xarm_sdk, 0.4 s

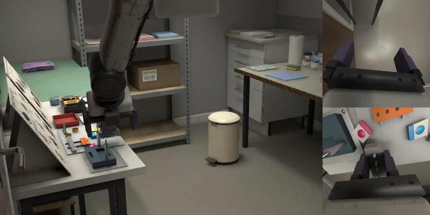R 317 -128 66, 15 9 -98, 38 -92 -3, 35. L 182 394 274, 12 -54 -83, -96 -29 5, 94. Base. Camera -18 1306 601, 8 -95 -30, -100 -7 -4
right.set_servo_cartesian([316.5, -128.2, 65.8, -178.5, -10.0, 22.3])
right.set_gripper_position(317)
left.set_servo_cartesian([181.7, 394.4, 273.9, 176.6, -33.3, -71.2])
left.set_gripper_position(850)
base.move(0.0, 0.0, 0.0)

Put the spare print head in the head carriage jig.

right.set_servo_cartesian([290.2, -92.3, 74.8, -174.8, -8.1, -22.9])
right.set_gripper_position(0)
left.set_servo_cartesian([181.5, 394.4, 273.9, 176.6, -33.3, -71.2])
base.move(0.1, -0.1, 0.0)
